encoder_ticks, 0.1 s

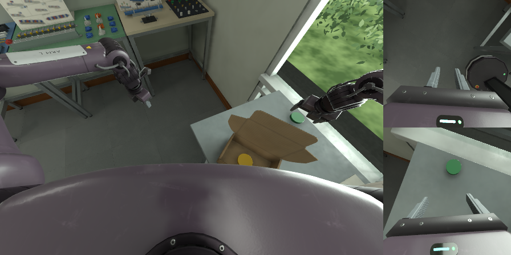R joints 99 92 -107 106 -68 -20 -40, 439 -523 177, 29 -24 -93, -64 -77 0, 94. L joints 99 46 -113 97 -68 -2 -78, 527 236 151, 14 1 -99, -61 -79 -9, 36. Torso joints 769. Base. Head 0 63. Camera 120 -1 679, 45 0 -89, 0 -100 0
3171,3100,831,3249,1274,1821,1596,94,3176,2574,761,3151,1275,2024,1164,36,769,0,0,2048,2048,2766

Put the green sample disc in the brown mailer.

3172,3104,832,3252,1275,1821,1593,94,3177,2574,761,3155,1274,2022,1167,36,769,14,3,2093,2049,2765
